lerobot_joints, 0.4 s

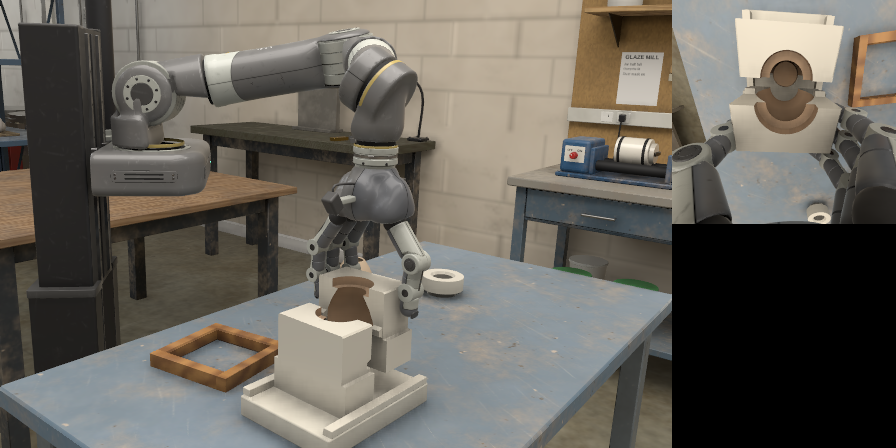R joints 6 78 -84 94 48 100 100, 414 -472 157, 0 0 -100, -66 76 0, 108, tips 0 -67 176, 30 65 178, 0 65 178, -30 45 178. Torso joints 894. Base. Camera 242 -1331 459, 14 96 -23, 99 -13 3
{"j1.pos": 6.1, "j2.pos": 78.2, "j3.pos": -83.6, "j4.pos": 93.8, "j5.pos": 47.9, "j6.pos": 99.9, "j7.pos": 99.7, "grip.pos": 71, "thumb_x.pos": 0.0, "thumb_y.pos": -66.9, "thumb_z.pos": 175.8, "index_x.pos": 30.3, "index_y.pos": 64.6, "index_z.pos": 178.1, "middle_x.pos": 0.0, "middle_y.pos": 64.6, "middle_z.pos": 178.0, "ring_x.pos": -30.3, "ring_y.pos": 45.1, "ring_z.pos": 178.0, "t1.pos": 894.3, "forward.pos": 0.0, "left.pos": 0.0, "turn_left.pos": 0.0}

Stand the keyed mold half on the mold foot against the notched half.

{"j1.pos": 7.1, "j2.pos": 79.8, "j3.pos": -82.8, "j4.pos": 93.3, "j5.pos": 49.0, "j6.pos": 98.9, "j7.pos": 100.2, "grip.pos": 61, "thumb_x.pos": 0.0, "thumb_y.pos": -44.4, "thumb_z.pos": 175.5, "index_x.pos": 30.3, "index_y.pos": 46.8, "index_z.pos": 178.0, "middle_x.pos": 0.0, "middle_y.pos": 45.3, "middle_z.pos": 177.9, "ring_x.pos": -30.3, "ring_y.pos": 45.6, "ring_z.pos": 177.3, "t1.pos": 894.5, "forward.pos": 0.1, "left.pos": 0.0, "turn_left.pos": 0.0}
